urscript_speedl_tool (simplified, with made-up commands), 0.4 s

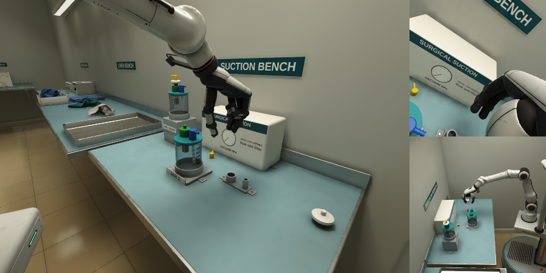R 61 183 566, 3 100 3, 81 -5 58, 51, tips 22 31 176, 34 103 178, 9 103 178, -14 57 94, -31 56 84. Base. Camera 393, 0 35 94, 100 -1 0

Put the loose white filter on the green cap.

speedl(in_tool([-0.247, 0.087, 0.077, 0.00, -0.01, 0.09]), a=5)
rq_move(160)
set_thumb([0.000, 0.000, 0.000])
set_index([0.000, 0.000, 0.000])
set_middle([0.000, 0.000, 0.000])
set_ring([0.000, 0.000, 0.000])
set_little([0.000, 0.000, 0.000])
set_base([0.000, 0.000, 0.000])
